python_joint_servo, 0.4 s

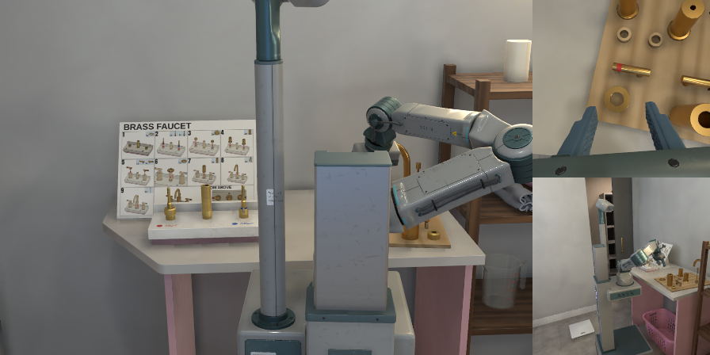R joints 97 69 121 141 111 -70 39, 392 -69 172, 44 12 -89, 25 -97 -1, 52. Torso joints 496. Base. Camera -1300 51 706, 95 8 -29, 8 -100 -2
arm.servo_j([1.686, 1.203, 2.115, 2.468, 1.932, -1.214, 0.689])
arm.gripper.move(0.052)
torso.move(0.496)
base.move(0.000, 0.000, 0.000)

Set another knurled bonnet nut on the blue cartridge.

arm.servo_j([1.845, 1.529, 2.071, 2.327, 1.957, -1.337, 0.012])
torso.move(0.497)
